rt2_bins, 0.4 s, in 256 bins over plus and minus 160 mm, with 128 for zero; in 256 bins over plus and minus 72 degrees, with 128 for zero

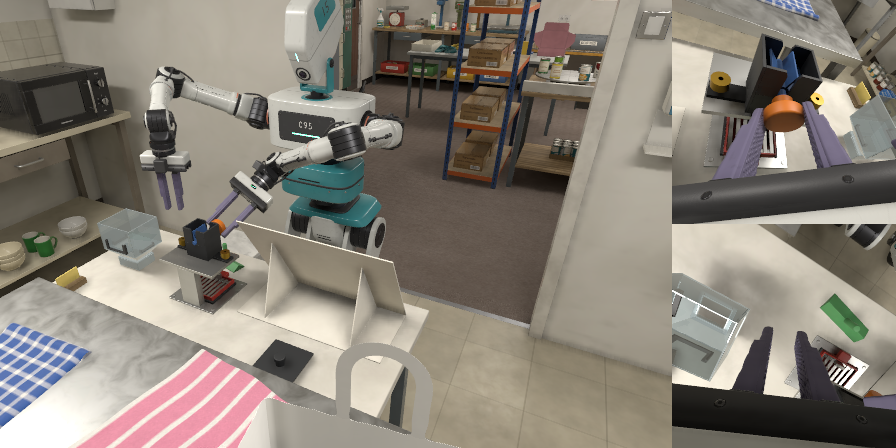R 471 -279 199, 0 0 -100, -37 93 0, 28. L 493 -96 179, 81 -30 -50, -1 -87 50, 46. Base. Camera 1348 706 810, -78 -39 -48, -45 89 0

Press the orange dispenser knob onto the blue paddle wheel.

0 128 128 128 128 128 128 200 125 128 128 128 128 128 184 128 128 128
